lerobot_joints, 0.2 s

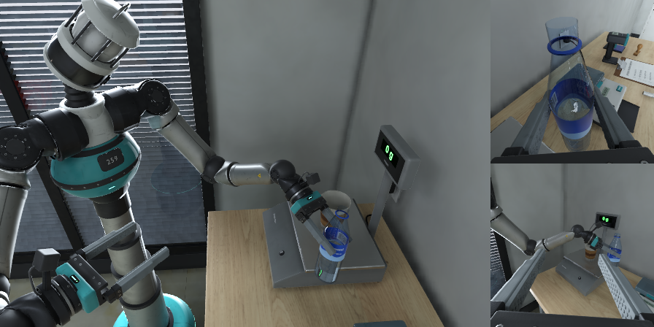R joints 37 38 -7 91 -53 88 -54, 407 -119 428, -5 100 -7, 100 4 -5, 80. L joints 26 19 2 91 -146 53 -9, 622 250 260, 90 -19 -40, -16 -98 10, 54. Torso joints 441. Camera 812 -308 891, -54 61 -58, 75 66 0
{"right_j1.pos": 36.5, "right_j2.pos": 38.4, "right_j3.pos": -6.8, "right_j4.pos": 91.2, "right_j5.pos": -53.4, "right_j6.pos": 88.3, "right_j7.pos": -53.9, "right_grip.pos": 100, "left_j1.pos": 26.3, "left_j2.pos": 19.4, "left_j3.pos": 1.8, "left_j4.pos": 90.9, "left_j5.pos": -145.7, "left_j6.pos": 52.8, "left_j7.pos": -8.8, "left_grip.pos": 68, "t1.pos": 441.4}

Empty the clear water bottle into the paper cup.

{"right_j1.pos": 36.4, "right_j2.pos": 38.5, "right_j3.pos": -6.8, "right_j4.pos": 91.3, "right_j5.pos": -53.4, "right_j6.pos": 88.2, "right_j7.pos": -53.8, "right_grip.pos": 100, "left_j1.pos": 21.5, "left_j2.pos": 20.3, "left_j3.pos": 7.7, "left_j4.pos": 100.7, "left_j5.pos": -144.8, "left_j6.pos": 58.5, "left_j7.pos": -1.2, "left_grip.pos": 62, "t1.pos": 441.4}
